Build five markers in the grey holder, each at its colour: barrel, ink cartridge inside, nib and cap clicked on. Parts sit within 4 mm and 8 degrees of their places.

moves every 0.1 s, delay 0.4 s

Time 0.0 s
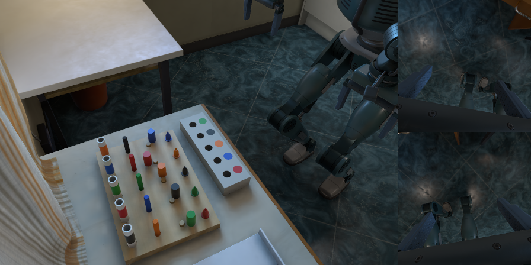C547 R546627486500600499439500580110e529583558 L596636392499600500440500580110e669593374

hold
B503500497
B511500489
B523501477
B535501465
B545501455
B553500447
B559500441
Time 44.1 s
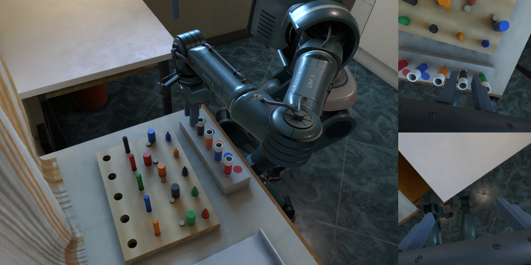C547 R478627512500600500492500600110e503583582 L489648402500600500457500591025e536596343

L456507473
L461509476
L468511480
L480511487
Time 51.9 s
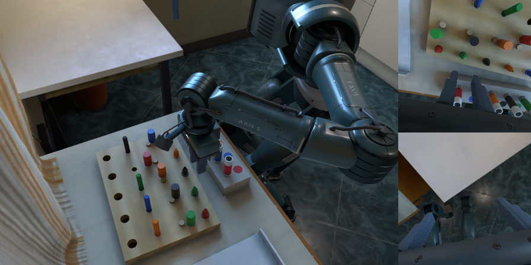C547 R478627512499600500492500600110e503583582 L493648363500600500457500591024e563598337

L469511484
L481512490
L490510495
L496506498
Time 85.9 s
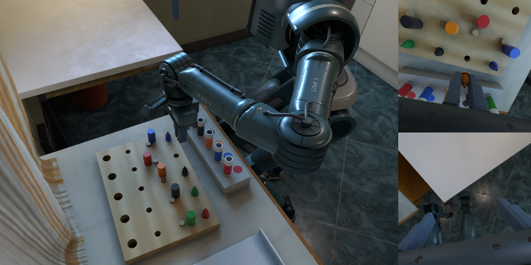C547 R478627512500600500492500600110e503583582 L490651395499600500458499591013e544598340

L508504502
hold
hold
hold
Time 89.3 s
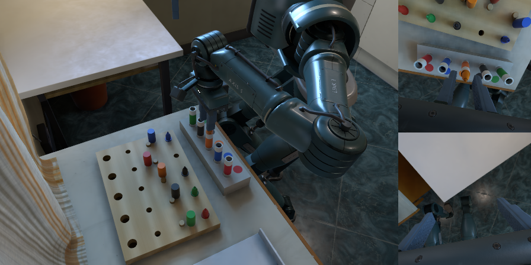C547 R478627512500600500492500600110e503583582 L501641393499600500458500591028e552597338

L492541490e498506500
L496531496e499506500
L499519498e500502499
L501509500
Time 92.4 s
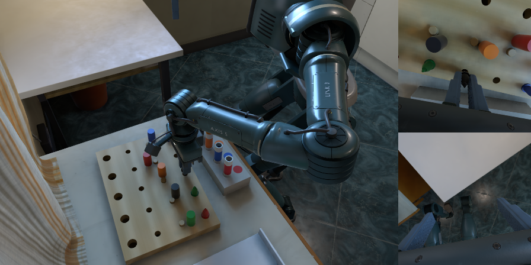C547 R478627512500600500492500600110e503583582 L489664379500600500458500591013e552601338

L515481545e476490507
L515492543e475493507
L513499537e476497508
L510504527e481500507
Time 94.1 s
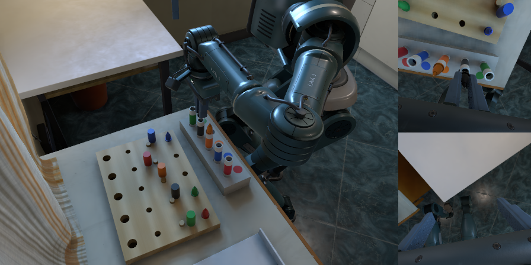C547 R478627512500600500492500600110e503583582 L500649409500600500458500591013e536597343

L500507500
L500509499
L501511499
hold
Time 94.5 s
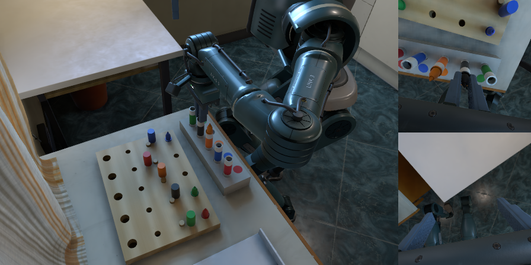C547 R478627512499600500492500600110e503583582 L499652409499600500458500591013e536598343

hold
hold
L501506499
L501502499500500499511
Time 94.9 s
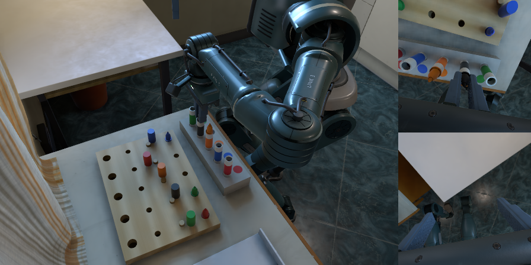C547 R478627512499600500492500600110e503583582 L499652409499600500458499591013e536598343

L501501500
hold
hold
hold
hold
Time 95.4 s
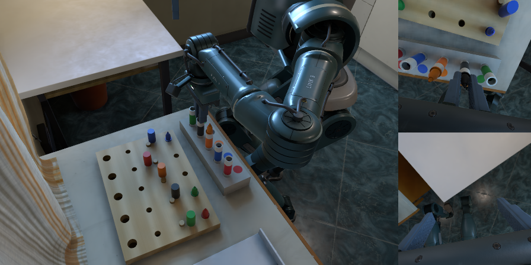C547 R478627512500600500492500600110e503583582 L500652409500600500458500591023e536598343

hold
hold
L499491500
L497481500500500500504
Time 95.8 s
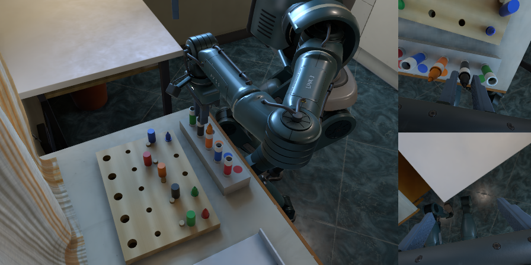C547 R478626512500600500492500600110e503583582 L500652409500600500458500591024e536598343

L489470500
L479468499
L466482500
L458502500e478499511
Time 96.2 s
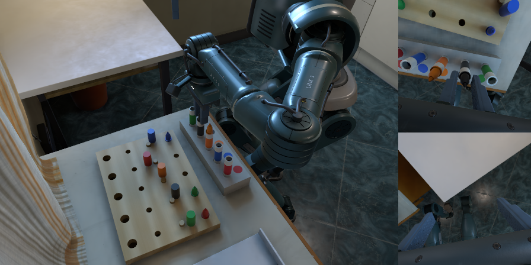C547 R478627512500600500492500600110e503583582 L499650409500600500458500591024e536597343

L460526500e480504511
L469541499e485513508
L480545499e489518506
L489541499e494515504
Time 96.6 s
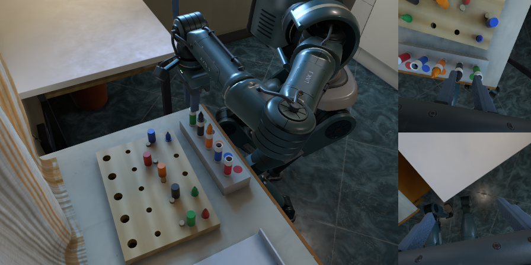C547 R478627512499600500492500600110e503582582 L489640409500600500458500591028e529594347

L495532500e497510502
L498519500e499507501
L500509500
hold
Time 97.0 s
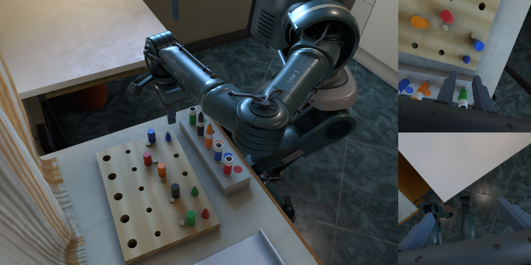C547 R478626512499600500492500600110e503583582 L477656409500600500458500591028e523600350

hold
hold
L500507500
L500514500
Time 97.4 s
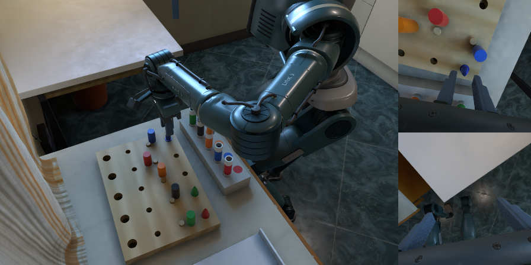C547 R478627512500600500492500600110e503583582 L476663409500600500458500591028e523602350

L500517500
L500516500
L500513500
L501509500
L500504500
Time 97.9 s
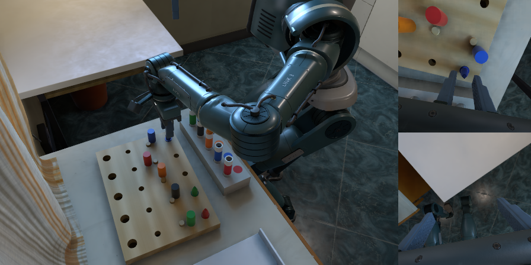C547 R478627512500600500492500600110e503583582 L476667409500600500457500590028e523603350

hold
hold
L500500500500500500479
hold
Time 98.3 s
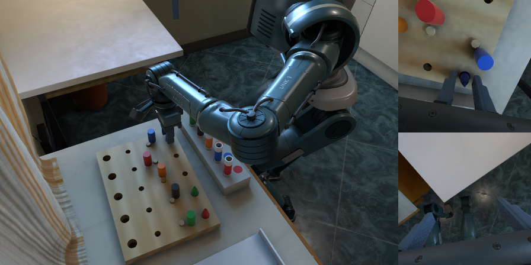C547 R478627512500600500492500600110e503583582 L476672409500600500457500590028e523605351

hold
hold
hold
hold
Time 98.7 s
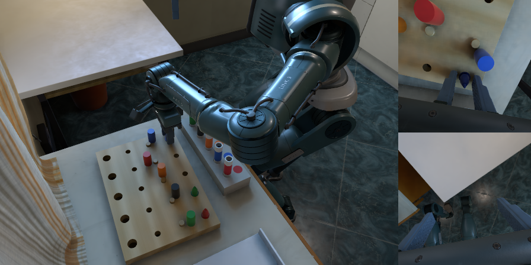C547 R478627512500600500492500600110e503583582 L476672409500600500457500590019e523605351

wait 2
L500491500
L501481500
L504467497
L509457494
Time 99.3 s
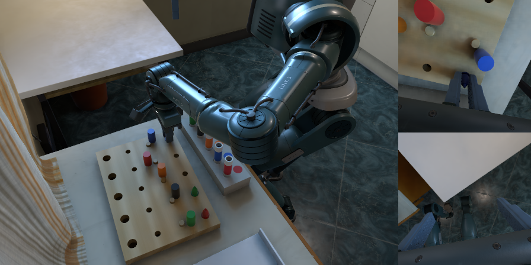C547 R478627512500600500492500600110e503583582 L476672409500600500457500590013e523605351

Re500501500 L517453489e518480488
L525455484
L533464479
L539473475
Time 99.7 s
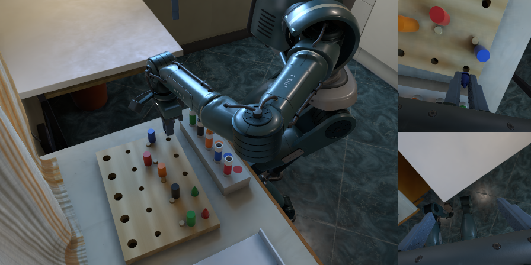C547 R478627512500600500492500600110e503583582 L478659407500600500457499590013e525601349

L543484473
L545494472
L541504474
L533510479
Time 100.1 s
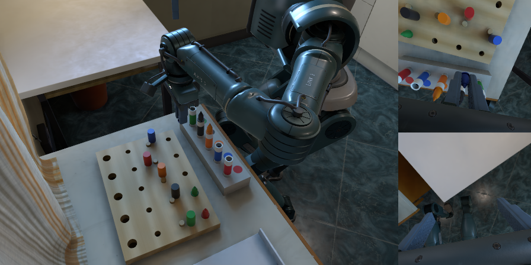C547 R478627512500600500492500600110e503583582 L491643399499600500458500591013e540596342

L522513486
L511511493500500500500
L504507498
hold
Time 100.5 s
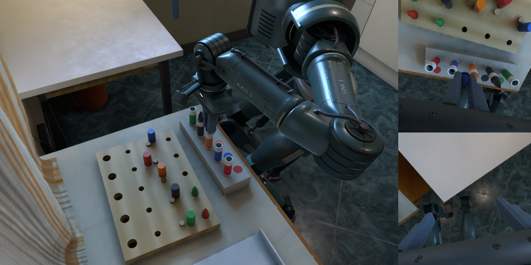C547 R478627512500600500492500600110e503583582 L508644388499600500457500591013e563598337

L500500500
hold
L500501500
L500504500
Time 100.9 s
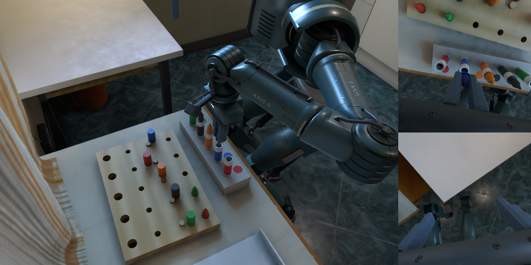C547 R478627512500600500492500600110e503583582 L511647386499600500458500591013e568599337

L500508499
L500510499
L500510500
L500508500
L500507500
L500507500
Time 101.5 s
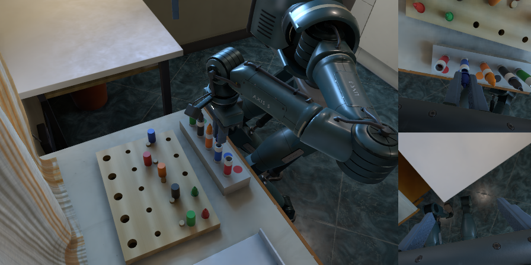C547 R478627512500600500492500600110e503583582 L511649386499600500458500591013e568599337

L500507500
L500509500
L501510500
L501510499
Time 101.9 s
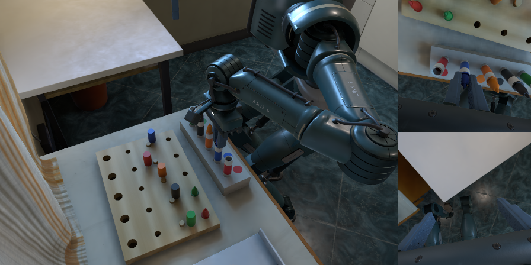C547 R478627512499600500492500600110e503583582 L511652386499600500458500591013e568599337

hold
hold
L501509500
hold
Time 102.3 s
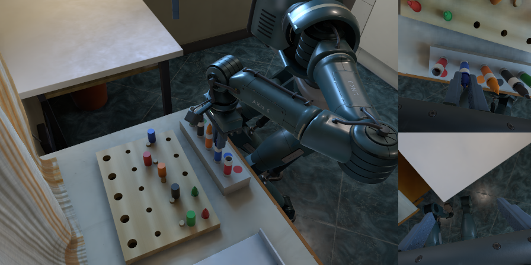C547 R478627512499600499492500600110e503583582 L511652386499600499457500591013e568599337

L501505500
L501501500500500499511
hold
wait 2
L500500500
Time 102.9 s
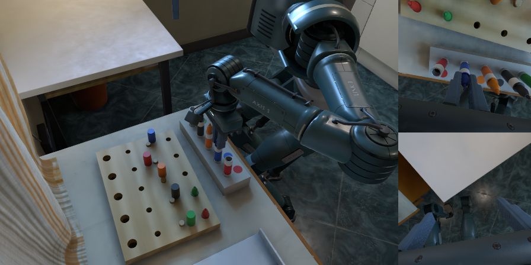C547 R478627512500600500492500600110e503583582 L511653386499600499457500591017e568599337

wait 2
L500493500
L499485499500500500504
L498475494
L497468487
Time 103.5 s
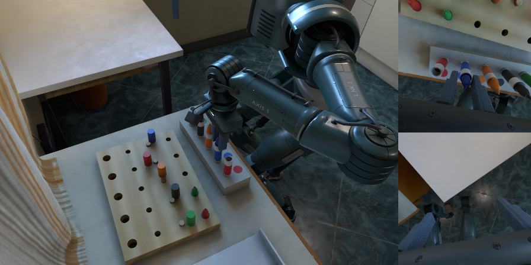C547 R478626512500600500492500600110e503583582 L511653386499600500457500591024e568599337

L494470474
L491480462
L489494454
L489505452500500500500
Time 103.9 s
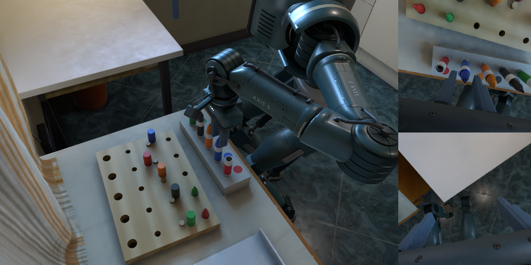C547 R478627512500600500492500600110e503583582 L511645384499600499458500591028e569599337

L490517454
L491527458
L492535466
Re500499500 L494540474e503504500
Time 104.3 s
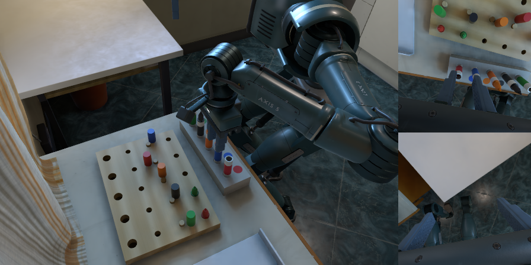C547 R478627512500600500492500600110e503583582 L507638368499600500457500591028e575599337

L497538483
L498532490
L500524495
L500516499
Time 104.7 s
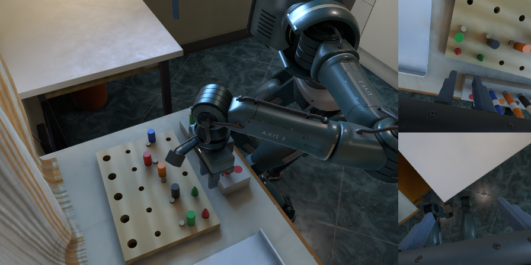C547 R478627512500600500492500600110e503583582 L503650352500600501457499591028e577600338

L500508500
L500503500
hold
hold
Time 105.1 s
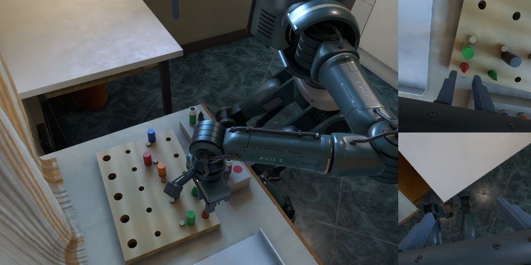C547 R478627512500600500492500600110e504583582 L502662348500600500458500591028e577600337

L499506500
L499513499
L500517499
L501516500
L501512500
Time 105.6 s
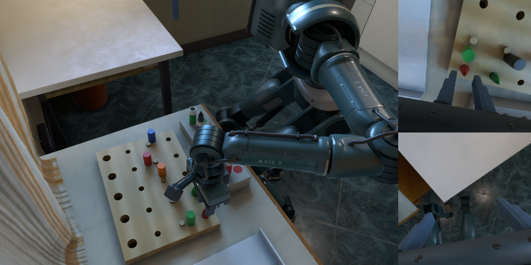C547 R478627512500600500492500600110e504583582 L502664348499600500458500591028e577600337

L500508500
hold
L500502500
L500500500
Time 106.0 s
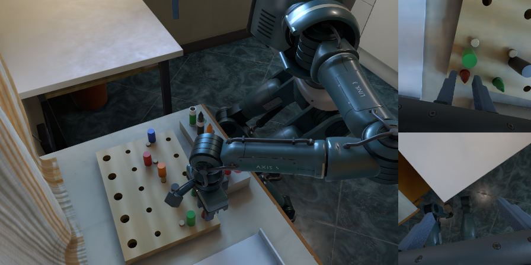C547 R478627512500600500492500600110e504583582 L502670348499600500457500591028e576600337

L500500500500500500479
hold
hold
hold
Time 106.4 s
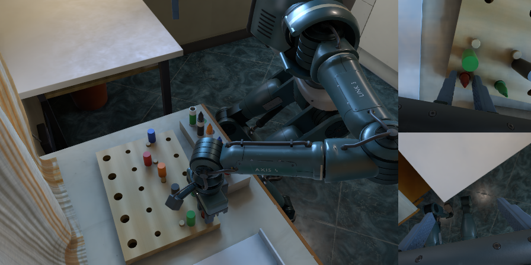C547 R478627512500600500492500600110e504583582 L502672348499600500457500591028e575600337

hold
hold
hold
hold
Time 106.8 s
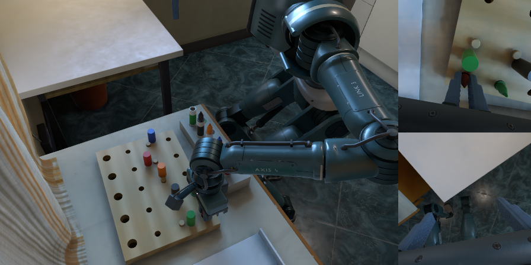C547 R478627512500600500492500600110e503583582 L502672348499600500457500591013e575600337

L500492500
L500482501
L501468504
L504458509
L509454518
L514459527
L519470535e507503502
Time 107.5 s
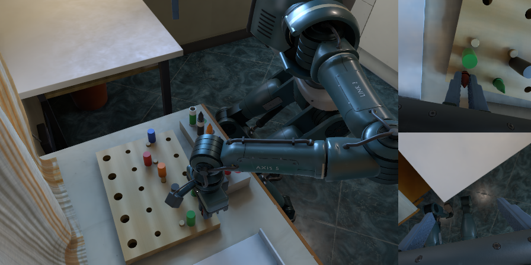C547 R478627512500600500492500600110e504583582 L502667348499600500458500591013e577600337

L522481541e506503502
L521492540e504502502
L519499535e502500501
L513504525e501500501
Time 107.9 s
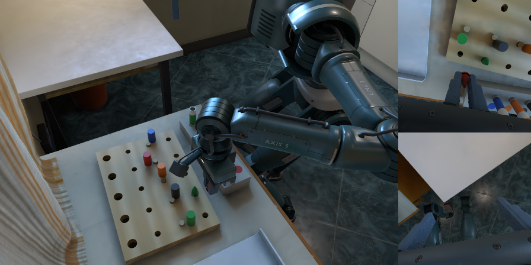C547 R478627512500600500492500600110e504583582 L507648357499600499457500590013e581600338

L508504515e501501501
L504503507
L501501502
hold
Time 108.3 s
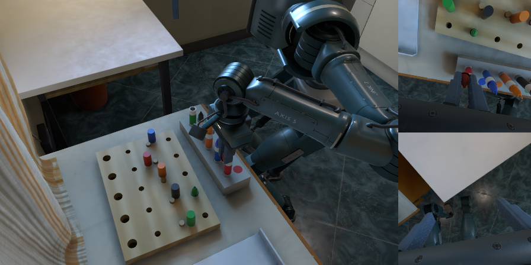C547 R478627512500600500492500600110e503583582 L515646372499600499457500591013e582600338

hold
L500504500
L500509500
L500510500
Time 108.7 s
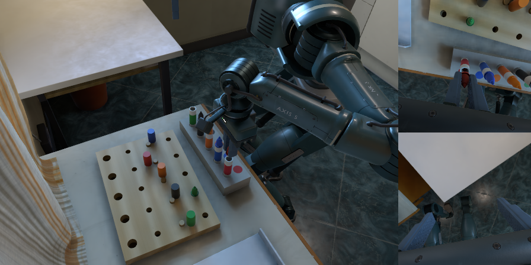C547 R478627512500600500492500600110e503583582 L517647375499600500457500590013e582601338

L500509500
L500508500
L501508500
L500507500
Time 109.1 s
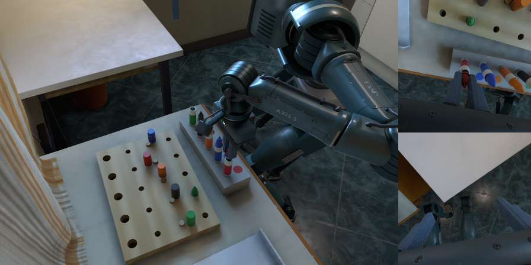C547 R478627512500600500492500600110e504583582 L517649375499600500457500591013e582600338

L500507500
L500509500
L501511500
hold
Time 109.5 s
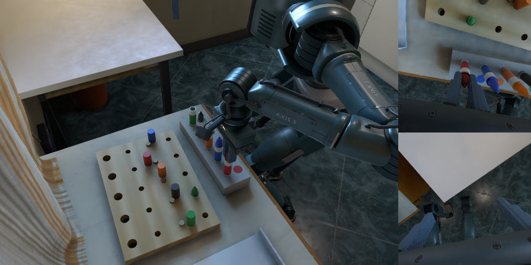C547 R478626512499600500492500600110e504583582 L517652375499600499457500591013e583600339

hold
L501505500
L501501500500500499511
L501501500
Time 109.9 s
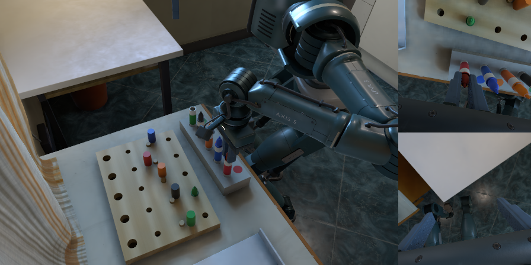C547 R478627512499600499492500600110e503583582 L517652375498600499458500591013e583600339

hold
hold
hold
hold
L500492500
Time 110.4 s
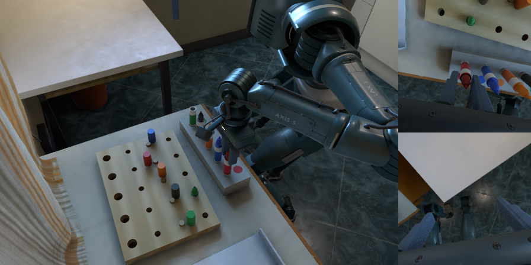C547 R478627512500600500492500600110e504583582 L517653375499600499458501591024e583600338

L498483499501500500504
L490475494
L480474489
L469487483
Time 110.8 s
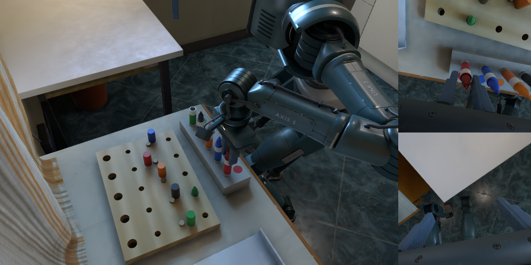C547 R478627512500600500492500600110e504583582 L517652375499600499458500591024e583600338

L462504478
L464524479
L472537483
L482541489
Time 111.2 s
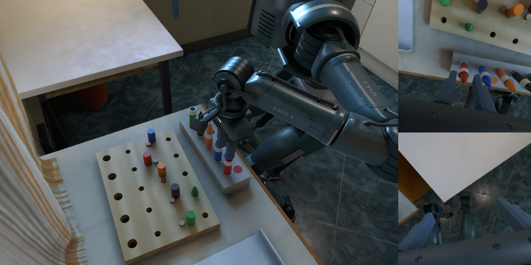C547 R478627512499600500492500600110e503583582 L511642372499600500458499591028e576599337

L491537494
L497527497
L499517499
L500508500
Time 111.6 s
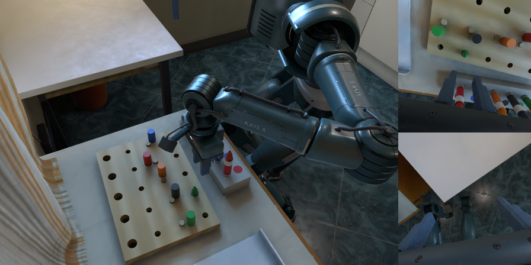C547 R478627512499600500492500600110e504583582 L497653364500600501457499591028e567599337

hold
hold
L500500500
L500501500
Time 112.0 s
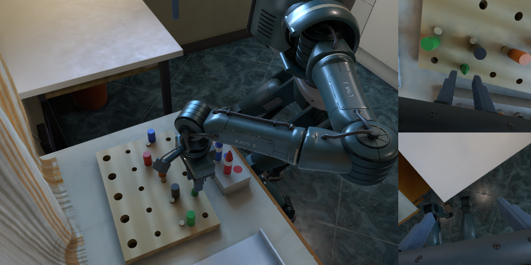C547 R478627512500600500492500600110e504583582 L496663363500600501458499591028e566600337

L500507500
L500514500
L500517500
L500516500
L500512500
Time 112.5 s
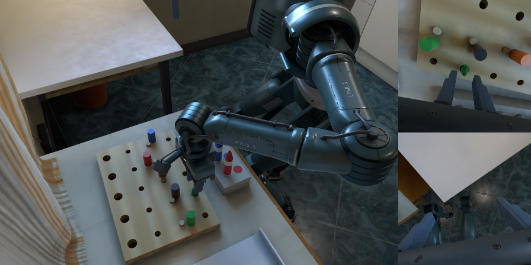C547 R478627512500600500492500600110e504583582 L496664363499600500458499591028e566600337

L500508500
hold
hold
L500500500
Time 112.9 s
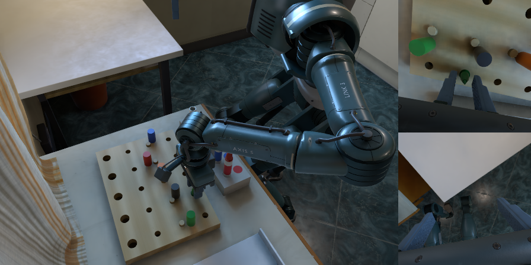C547 R478627512500600500492500600110e504583582 L496671363499600501458499591028e565601337

L500500500500500500479
hold
hold
hold
hold
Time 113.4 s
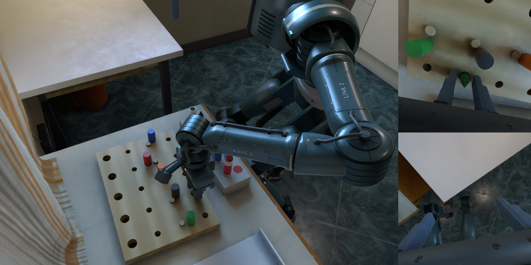C547 R478627512500600500492500600110e504583582 L496672363499600500458499591028e565601337

hold
hold
hold
L500493500
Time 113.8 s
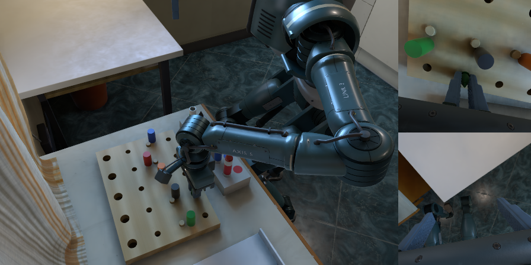C547 R478627512500600500492500600110e503583582 L496672363499600500458499591013e565601337

L500484500
L499471503
L498460509
L499456518
L499458526
L498463535
